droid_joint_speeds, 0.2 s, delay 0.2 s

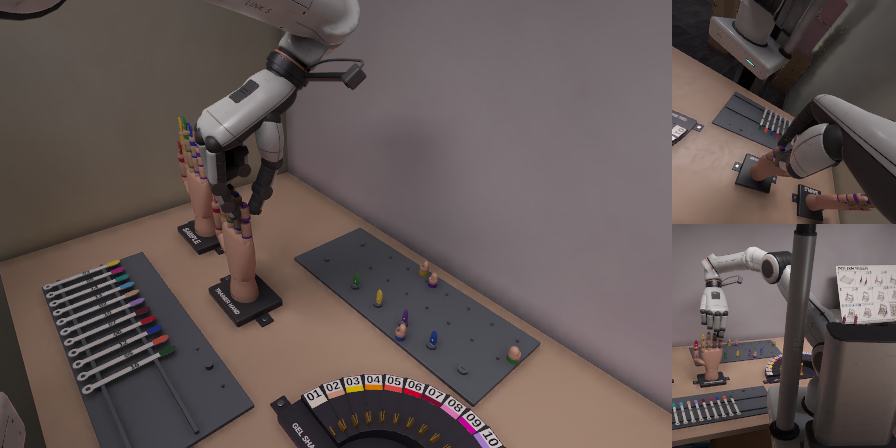R joints -36 47 61 -32 136 157, 479 365 213, -5 0 -100, -99 -12 5, 1, tips 21 51 176, 23 82 178, 9 64 89, -14 61 79, -31 59 72. Torso joints 519. Base. Camera 372 -213 548, 34 77 -54, 92 -40 2

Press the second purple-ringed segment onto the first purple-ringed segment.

[0.10, -0.08, 0.15, 0.44, -0.34, 0.57, 1.00, 0.000, 0.000, 0.000, 0.000, 0.000, 0.000, 0.000, 0.000, 0.000, 0.000, 0.000, 0.000, 0.000, 0.000, 0.000, 0.000, 0.000, 0.000, 0.00]
